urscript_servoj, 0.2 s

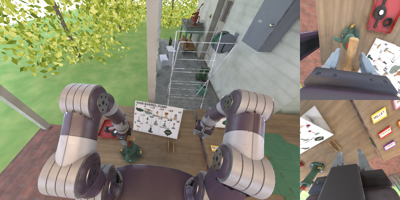R joints 18 17 37 100 0 25 7, 391 -295 274, 1 0 -100, -41 -91 0, 46. L joints 0 1 43 119 0 17 -90, 314 187 288, 0 0 -100, 100 -1 0, 60. Torso joints 827. Base. Camera 22 7 964, 69 6 -72, 9 -100 0
servoj([0.3106, 0.2926, 0.6535, 1.7441, 0.0026, 0.4432, 0.1139]) # right
rq_move(131) # right
servoj([-0.0063, 0.0134, 0.7497, 2.0712, -0.0063, 0.3045, -1.5654]) # left
rq_move(93) # left
set_torso([0.827])
set_base([0.000, 0.000, 0.0000])

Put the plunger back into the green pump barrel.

servoj([0.3108, 0.2917, 0.6538, 1.7450, 0.0029, 0.4428, 0.1135]) # right
servoj([-0.0040, -0.0338, 0.7092, 2.0951, -0.0049, 0.3679, -1.5695]) # left
set_base([0.000, 0.000, 0.0001])
